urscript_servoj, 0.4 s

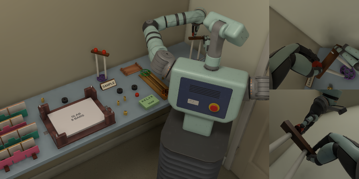R joints 53 2 -48 62 -99 -53 153, 617 122 198, 90 45 0, 0 0 100, 1, tips 13 29 104, 14 48 106, 5 37 56. L joints 88 55 -62 97 95 -113 116, 584 184 233, 0 0 -100, -93 -37 0, 15, tips 13 -24 104, 20 -50 105, 5 -53 105. Torso joints 251. Base. Camera -1104 -79 1221, 70 28 -66, 37 -93 0
servoj([0.9321, 0.0394, -0.8381, 1.0754, -1.7216, -0.9176, 2.6715]) # right
rq_move(252) # right
set_thumb([0.013, 0.029, 0.104]) # right
set_index([0.014, 0.048, 0.106]) # right
set_middle([0.005, 0.037, 0.056]) # right
servoj([1.5311, 0.9655, -1.0767, 1.6980, 1.6592, -1.9734, 2.0241]) # left
rq_move(208) # left
set_thumb([0.013, -0.024, 0.104]) # left
set_index([0.020, -0.050, 0.105]) # left
set_middle([0.005, -0.053, 0.105]) # left
set_torso([0.251])
set_base([0.000, 0.000, 0.0000])

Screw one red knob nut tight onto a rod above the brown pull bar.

rq_move(255) # right
set_thumb([0.016, 0.059, 0.089]) # right
set_index([0.020, 0.015, 0.086]) # right
set_middle([0.005, 0.037, 0.053]) # right
servoj([1.4391, 1.0069, -0.9834, 1.7398, 1.5787, -1.7972, 1.6917]) # left
rq_move(253) # left
set_thumb([0.013, -0.038, 0.100]) # left
set_index([0.019, -0.045, 0.104]) # left
set_middle([0.005, -0.046, 0.102]) # left
set_base([0.000, 0.000, -0.0003])
